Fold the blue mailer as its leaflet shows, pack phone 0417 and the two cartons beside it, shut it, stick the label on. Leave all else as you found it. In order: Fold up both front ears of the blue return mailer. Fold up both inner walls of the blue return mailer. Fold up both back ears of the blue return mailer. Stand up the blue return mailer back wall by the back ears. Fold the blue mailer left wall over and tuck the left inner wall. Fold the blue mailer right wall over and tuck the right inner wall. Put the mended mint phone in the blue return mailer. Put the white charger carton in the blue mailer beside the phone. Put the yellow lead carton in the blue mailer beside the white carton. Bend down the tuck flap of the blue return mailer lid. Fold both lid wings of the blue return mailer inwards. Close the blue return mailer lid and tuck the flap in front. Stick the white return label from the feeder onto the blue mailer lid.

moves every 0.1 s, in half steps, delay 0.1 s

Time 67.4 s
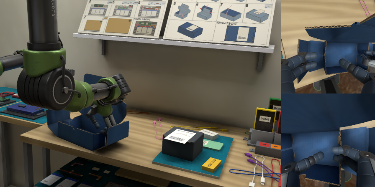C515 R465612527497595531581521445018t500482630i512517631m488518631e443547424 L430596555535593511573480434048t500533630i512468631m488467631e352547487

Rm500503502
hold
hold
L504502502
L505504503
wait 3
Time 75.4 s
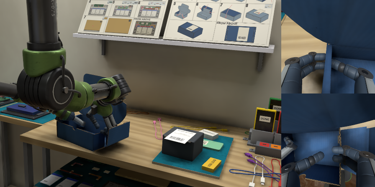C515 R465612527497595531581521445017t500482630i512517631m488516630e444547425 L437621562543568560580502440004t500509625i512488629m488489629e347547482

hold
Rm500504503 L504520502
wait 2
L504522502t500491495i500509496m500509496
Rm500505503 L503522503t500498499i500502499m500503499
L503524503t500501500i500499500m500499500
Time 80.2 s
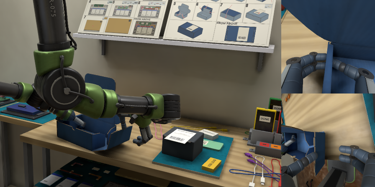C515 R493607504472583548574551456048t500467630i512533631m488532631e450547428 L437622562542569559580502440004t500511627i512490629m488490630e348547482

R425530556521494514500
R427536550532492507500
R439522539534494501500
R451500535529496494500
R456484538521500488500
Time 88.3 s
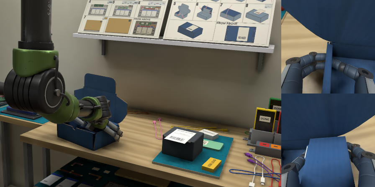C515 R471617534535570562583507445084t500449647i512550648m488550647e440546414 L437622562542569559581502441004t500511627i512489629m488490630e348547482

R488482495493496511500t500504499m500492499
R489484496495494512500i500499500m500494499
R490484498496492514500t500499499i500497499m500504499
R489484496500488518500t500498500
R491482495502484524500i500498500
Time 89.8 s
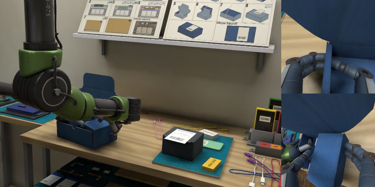C515 R467607528480569570583550475083t500450646i512550646m488550646e441547422 L437622563542569559580502440004t500511627i512489629m488490630e348547482

hold
hold
hold
R503504497502496506500t500507496i500498500m500499500
R505506493505492512500t500511491i500499500
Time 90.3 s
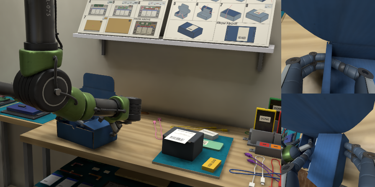C515 R467607528480569570583550475082t500450646i512549646m488549646e441547422 L437622563542569559580502440004t500511627i512489629m488490630e348547482

R508510494507490515500t500513488
R506512495507492512500t500513487
R507512496t500512491i500499500
R506510498t500502502i500494500m500495500
R506510501t500497506
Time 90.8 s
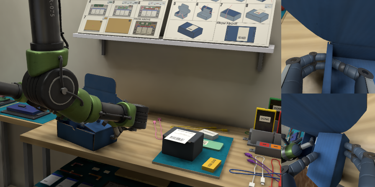C515 R468608527471564572580557481062t500470630i512549646m488549646e445547426 L437622562542569559581502441004t500511627i512490629m488490630e348547482

R507508505497502497500t500501497i500489498m500490498
R504510507498504494500t500504494
R500510510497506490500
R499512511495506488500t500504497i500496498m500496498
R500514513493508488500i500496497m500496497
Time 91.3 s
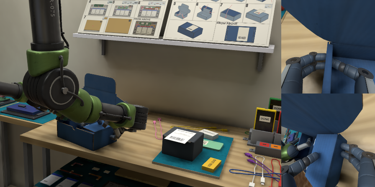C515 R469610527474565571581555479052t500471629i512540644m488540644e445547426 L437622562542569559580502441004t500511627i512490629m488490630e348547482

R501514514491510486500
R503514513492512484500i500498498m500498498
R506514513494514479500t500501500i500499498m500499498
R507514512495516475500
R509516514496518470500t500501500
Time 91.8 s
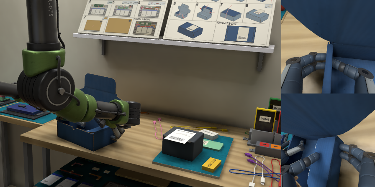C515 R470613530489572569585543469045t500473628i512536641m488536641e443547424 L437622562542569559581502441004t500511627i512490629m488490630e348547482

R509518514496522464500t500502500i500499499m500499499
R509518514498524460500i500499499m500499499
R507518515500526459500
R509518514501528460500i500498498m500499498
R509520514501528463500
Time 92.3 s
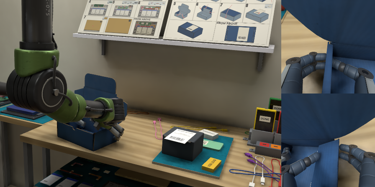C515 R472616532516572567587522456044t500474628i512535639m488535639e440547418 L437622562542569559581502441004t500511627i512490629m488490630e348547482

R509514511500520474500
Rt500502500i500500499m500500499
Ri500500499
hold
Ri500500499m500499499
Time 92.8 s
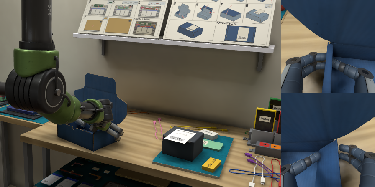C515 R474618534536568564583507445041t500475628i512533637m488534637e440546416 L437622562542569559581502441004t500511627i512490629m488490630e348547482

Rt500502500 L500500500500500500500
Ri500499499m500499499
Rm500500499 L501500502
Ri500499499m500500499
Rt500502500i500499499m500500499
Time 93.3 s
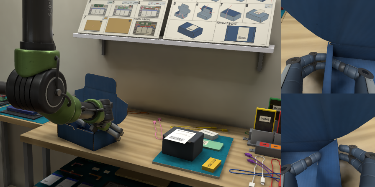C515 R474619535536568564583507445039t500476628i512532636m488532636e440547416 L437622563540571558581503441004t500511627i512490629m488490630e348547482

Ri500499499
R499500498i500500499m500499499
R499500498i500500499m500499499
R498498494i500500499m500499499
Ri500500499m500500499
R498498494t500502499m500500499
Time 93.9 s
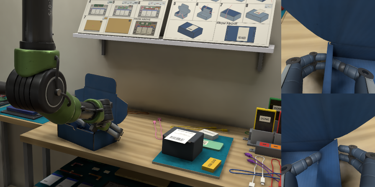C515 R474618534536568564583507445038t500477629i512531634m488531634e440546416 L437622563541570559581503441004t500511627i512490629m488490630e348547482

R499498496i500500499m500500499
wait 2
R500500497502502499500
R502500496502504496500
R505500493502504496500
R505500493502504496500
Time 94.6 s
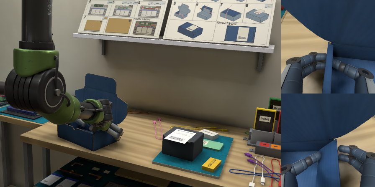C515 R474618534537568564583507444037t500477628i512531633m488531633e440546415 L438622563541570559581502441004t500511627i512490629m488490630e348547482

R505502493t500503499i500499499m500499499
R505502493503502497500t500504499
R505502493i500498499m500498499
R506502492t500505498i500498499m500498499
R506502492t500505498i500497499m500498499
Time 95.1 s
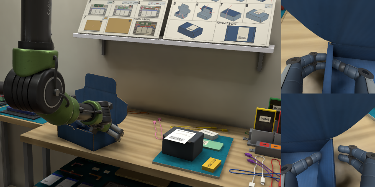C515 R475619533540566564582506443035t500478628i512530632m488530632e439546414 L438622563541570559581503441004t500511627i512490629m488490630e348547482

R505504493t500508498i500495497m500495497
R503508495497504497500t500509497i500495497m500495497
R503510495496506495500t500510497i500496498
R503514495495508494500t500510497i500496499m500496499
R503516495496510493500t500509496m500497499
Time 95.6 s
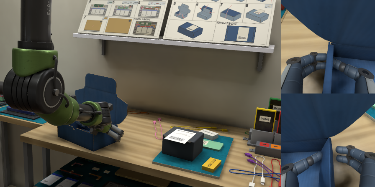C515 R476619532542566563581505441027t500480628i512524629m488525629e439546414 L438622563541570559581503441004t500512627i512491629m488491630e348547482

R503520495495510491500t500510496i500496499m500496499 Lt500489493i500507497m500508496
R502520496496510493500t500510496i500496499m500496499
R500520497499506493500t500510496i500496499m500496499
R502516499t500510496i500496499m500496499
Rt500510496i500495499m500495499
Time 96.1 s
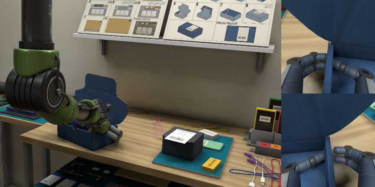C515 R476621532547568556577499436017t500486627i512520628m488520628e441546415 L437622563541570559581503441004t500512627i512491629m488491630e348547482

Rt500509496i500495499m500495499
Rt500510495i500495499m500495499
Rt500493503i500499503m500499503
Rt500490504i500500504m500500504
Rt500501501i500500502m500500502
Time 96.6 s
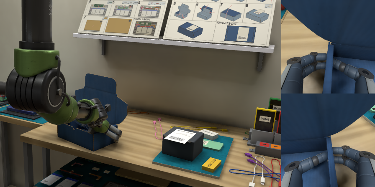C515 R477621532550567555577496436007t500491627i512515628m488515628e441546415 L437622563541570559581503441004t500512627i512491629m488491630e348547482

R499510496t500513493i500494497m500494497
R499508496t500522486i500488493m500488493
R501506494t500518486i500488493m500488493
R499504493t500517487i500488493m500488493
Rt500517488
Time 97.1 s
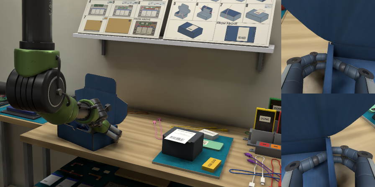C515 R477621532550567555576495435003t500492627i512513629m488513629e441546415 L437622562541570559581503441004t500512627i512491629m488491630e348547482

hold
hold
R501508494m500488493
R501510494
R501514494
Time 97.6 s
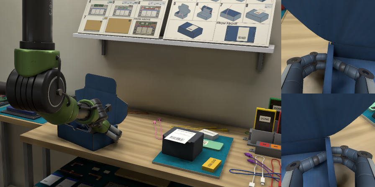C515 R477621532550567555575497434003t500493627i512513629m488513629e441546415 L437622563541570559581503441004t500512627i512491629m488491630e348547482

R501518494
R501520494
hold
hold
hold
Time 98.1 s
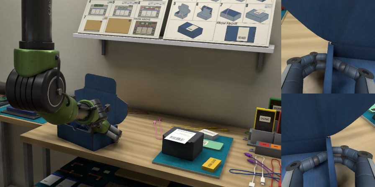C515 R477621532550566556576496436003t500493627i512513629m488513629e441546415 L437622562540570559581503441004t500512627i512491630m488491630e348547482

R501522492t500511492i500491496m500491496
Rt500503498i500498499m500498499
R500524490t500499500i500501500m500501500
R500526490t500497500i500502500m500502500
R500528490i500502500
R500530490m500501500
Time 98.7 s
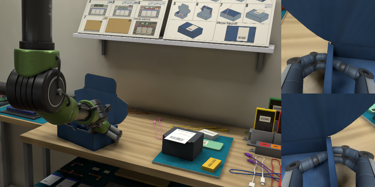C515 R477621532550566556577496436007t500491627i512515629m488515629e441546416 L437622562540570559581503442004t500512627i512491630m488491630e348547482

R500530490
R500530487
hold
R500528484
Ri500498499
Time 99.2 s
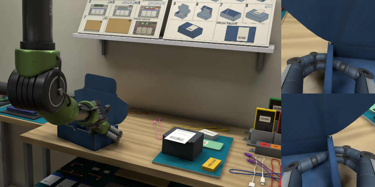C515 R477622533550565556577496436010t500490627i512517630m488517629e441547416 L437622562540570559581503442004t500512627i512491630m488491630e348547482

Rm500498499
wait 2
Rt500487501i500508500m500508500 Lt500494497i500504499m500504498
Rt500482502i500515501m500515501 Lt500501500i500501500m500501500
Ri500517501m500517501 Lt500501500i500499500m500499500
R500528484t500491501i500507501m500507501 Lt500502500i500497500m500497500
Ri500499500m500500501 Lt500503500i500496500m500496500
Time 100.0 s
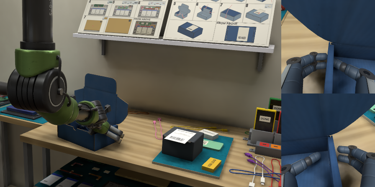C515 R477622533550566556577496436040t500474629i512531630m488531630e441547416 L437622562540570559581503442007t500514628i512490630m488490630e348547482

Rt500498500m500496500 Li500496500m500496500
Rm500497500 Lt500502499
Ri500499500
R500518482 L502498499
R497496484502498506500 L497488497499502498500
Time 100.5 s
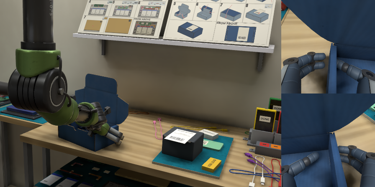C515 R477624533551566555576496435040t500471629i512528630m488528630e441547417 L437622563541570559581503441015t500518628i512486630m488486630e348547482

R493474482499494511500 L492470491496504498500
R488444482497492515500 L487446485493506501500t500497500
R486418480494490515500 L478424479487506503500t500497499
R483408470486492517500 L468412477479506509500t500497499
R495414453478496521500 L454412491478504511500
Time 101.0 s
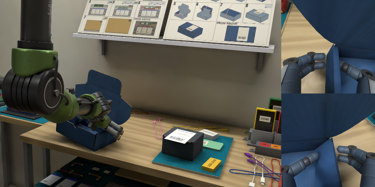C515 R475615529543573554578500438040t500471629i512528630m488528630e439546412 L435613560542573554579500439014t500517628i512486630m488486630e345546479

R514428432474498522500 L443414516478506508500
R540446416472500520500 L433420542480508504500i500498500m500498500
R558462403474500519500 L429420561482510500500t500501501
R570470396474500519500 L439434558486508499500t500502502m500498500
R575474392474502519500 L459460539i500499500
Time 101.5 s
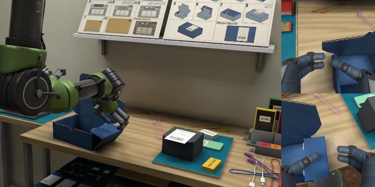C515 R481602514530586540579501439040t500471629i512528630m488528630e434545407 L423595565542582540576493435015t500516628i512484630m488484630e347546477

R563480410479502515500 Lm500499500
R538488443
R517496473493500504500
hold
hold
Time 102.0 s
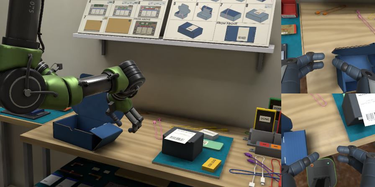C515 R490599500523593530579501439040t500471629i512528630m488528630e430545411 L419592569542583537575491434017t500518629i512484630m488483630e350547480

L499498498
hold
hold
R500498497
R499496496
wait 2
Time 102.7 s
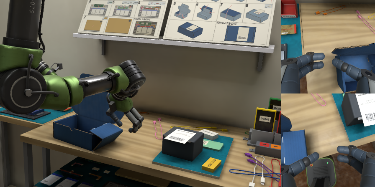C515 R490599500523593530579500439040t500471629i512528630m488528630e430545411 L419592569542583537575492434017t500518629i512484630m488483630e350547480

hold
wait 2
R499498498e500512500 Le500512500
Re500524500 L502498499e501524502
Re500536500 Le501536502
Re500542500 L499496498e501542502
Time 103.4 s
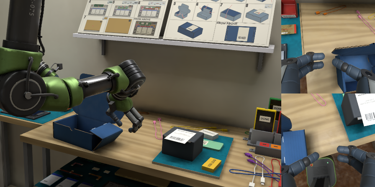C515 R490599499523593529579500439040t500471629i512528630m488528630e430546411 L419592569542583537575491434017t500518629i512484630m488483630e350548480

Re501546502 Le501546502
Re503550503 L499498498e503550503
Re503550503 Le502550506
Re504546505 Le502546506
R500500497e504540505 Le502540506
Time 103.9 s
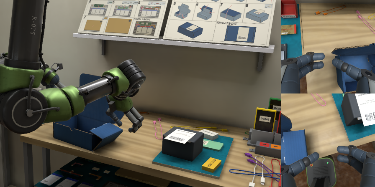C515 R490599499523593530579500439040t500471629i512528630m488528630e430556412 L419592569542583537575492434017t500518629i512484630m488483630e350558480

Re503532503 L499500498e502532506
Le503522503
hold
hold
hold
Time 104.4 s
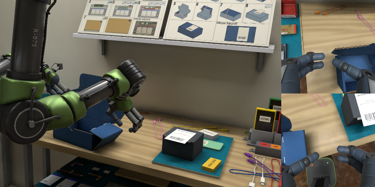C515 R490599499523593530579500439040t500471629i512528630m488528630e431562412 L419592569542583537575492434017t500518629i512484630m488483630e350564481

hold
R497500500 L496500498
R494500499 L494500499 B501498500
R489500499 L489500499 B502496500
R486500499 L486500499 B503495500
R483500498 L483498498 B504493500
R477500501 L479498499 B505491500
R473500502 L473500502 B506490500
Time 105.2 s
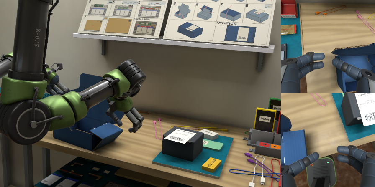C515 R490599499523593529579500439040t500471629i512528630m488528630e433562411 L419592569542583537575491434017t500518629i512484630m488483630e352564480

R469500500 L470500501 B506489500
R466498502 L464500501 B507488500
R463498502 L462500500 B507487500
R460500502 L462498500 B508487500
R459500500 L460500502 B508486500
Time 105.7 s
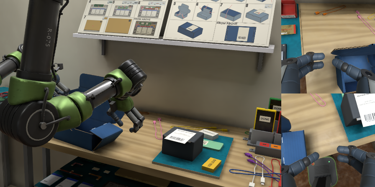C515 R491599499523593529579500439040t500471629i512528630m488528630e438561406 L420592569542582537575491434017t500518629i512484630m488483630e360564478

R457500501 L458498503 B508486500
R458500503 L458500503500500500500 B508486500
R457500501 L457498501 B508486500
R460498502 L460498502 B508486500
R460498502 L460498502 B508487500
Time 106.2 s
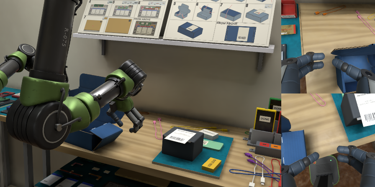C515 R491599499523593529579500439040t500471629i512528630m488528630e447560400 L420592569543582537575491434017t500518629i512484630m488483630e369564476

R463500502 L463500502 B507488500
R466500502 L466500502 B506489500
R470500501 L468500503 B506490500
R472498500 L472498500 B505491500
R477500501 L477500501 B504493500
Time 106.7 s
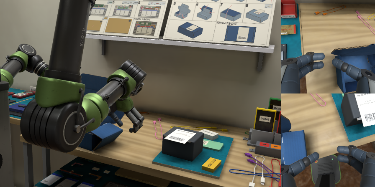C515 R491599499523593529579500439040t500471629i512528630m488528630e456559395 L420592569543582537575491434017t500518629i512484630m488483630e377564475

R482498500 L482500500 B503494500
R486498499 L486500499 B502496500
hold
hold
hold
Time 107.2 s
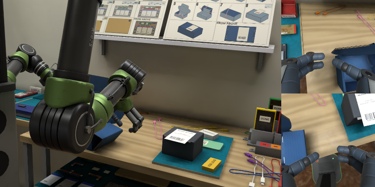C515 R490599499523593530579500439040t500471629i512528630m488528630e460559392 L419592569542583537575491434017t500518629i512484630m488483630e381564475

L497498500
hold
hold
hold
R541500513494498505500
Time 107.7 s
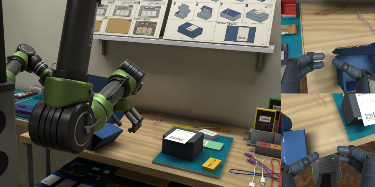C515 R490599499523593530579500439040t500471629i512528630m488528630e460559392 L419592569543583537575491434017t500518629i512484630m488483630e381564475

R584500527485494510500
R620498539480492514500
R632498542477490516500
R635498542477490516500
R634496540476490515500
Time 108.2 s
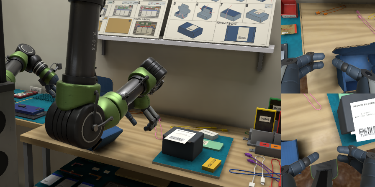C515 R506599505515596522581500442040t500471629i512528630m488528630e465563412 L419592569543583537575491434017t500518629i512484630m488483630e381564475

R632498542477490513500
R629500541480492511500
R626508544485492510500
R623514546488494507500
R621522551491494505500
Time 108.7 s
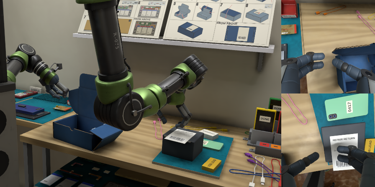C515 R534600513504600507585500448040t500471629i512528630m488528630e488561439 L419592569542583537575491434017t500518629i512484630m488483630e381564475

R618528553496494501500
R617532554
R609532551499496498500
R578522535
R540510517
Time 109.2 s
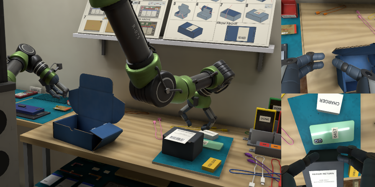C515 R557605524501600503587501451040t500471629i512528630m488528630e509549456 L419592569542583537575491434017t500518629i512484630m488483630e381564475

hold
R499498498502500499500
hold
hold
Rt500497503i500503503m500503503
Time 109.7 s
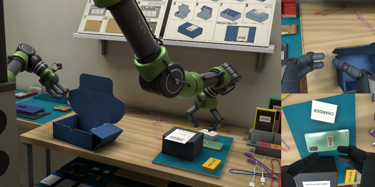C515 R564607527502600503588500452040t500471629i512528630m488528630e514545460 L419592569542583537575491434017t500518629i512484630m488483630e381564475

Rt500479510i500520510m500520510
Rt500454510i500548510m500548510
Rt500439499i500564498m500564498
Rt500448490i500555488m500555488
hold
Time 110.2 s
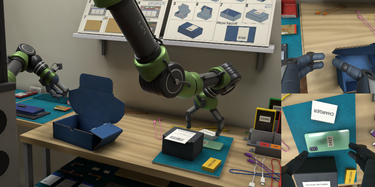C515 R564607527502600503588500452123t500430641i512571642m488571642e514546460 L419592569542583537575491434017t500518629i512484630m488483630e381564475

Rt500485491
hold
hold
Rt500501500i500499500m500499500
Rt500508506i500493506m500493506
Rt500517513i500483512m500483512
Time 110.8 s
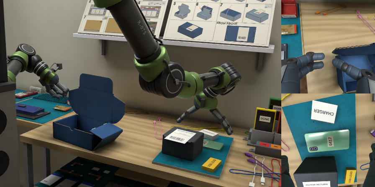C515 R564607527502600503588500452126t500397627i512602629m488602629e514546460 L419592569542583537575491434017t500518629i512484630m488483630e381564475

Rt500523516i500476516m500476516
Rt500521513i500478513m500478513
Rm500486507
hold
hold
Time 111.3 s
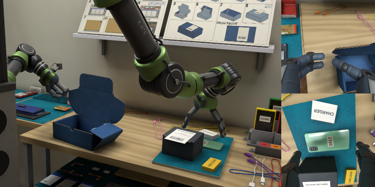C515 R564607527502600503588500452126t500423645i512577646m488577646e514546460 L419592569542583537575491434017t500518629i512484630m488483630e381564475

hold
R493472495t500509500i500491500m500491500 Lt500505500i500494500m500495500
R481446490t500512500i500488500m500488500
R451444478t500511500i500489500m500488500
R421460464500502500500t500511500i500490500m500489500 Lt500502500
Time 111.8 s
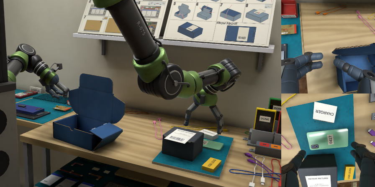C515 R563602526502600503588500452113t500434646i512565647m488564647e513546459 L419592569542583537575491434025t500522629i512479630m488480631e381564475

R398476454t500511500i500489500m500489500 Lm500499500
R389484449500502500500t500511500i500489500m500488500
R384488447500502500500t500511500i500490500m500489500
R386492446501504502500t500511498i500489498m500488496
R386494446t500511494i500489495m500488492
